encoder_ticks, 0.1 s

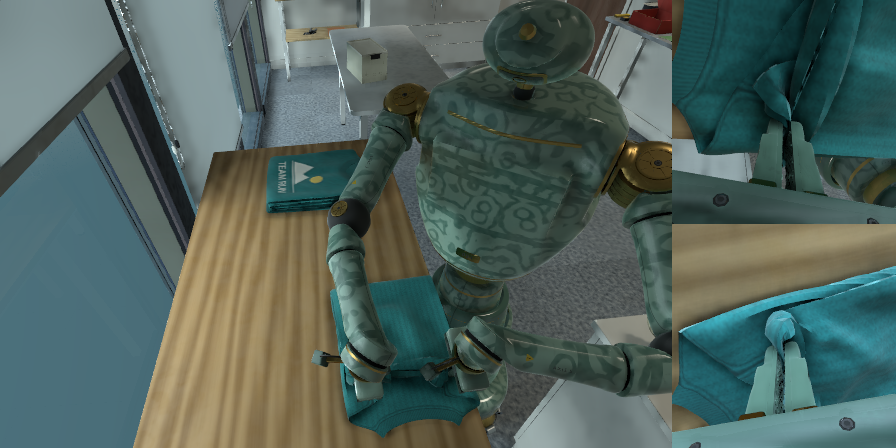R joints 74 -1 -75 49 108 -126 -42, 530 -56 840, -20 -19 -96, -70 -67 27, 4. L joints 66 32 -78 102 109 -102 52, 403 89 839, -21 -18 -96, -70 -66 27, 5. Torso joints 318. Base. Camera 838 147 1617, -57 -47 -68, -60 80 -4
2890,2041,1197,2602,3271,617,1569,4,2797,2409,1159,3205,3293,884,2635,5,318,0,0,2048

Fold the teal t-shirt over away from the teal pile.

2889,2027,1201,2576,3248,638,1545,0,2792,2412,1162,3194,3289,887,2619,7,318,0,0,2048
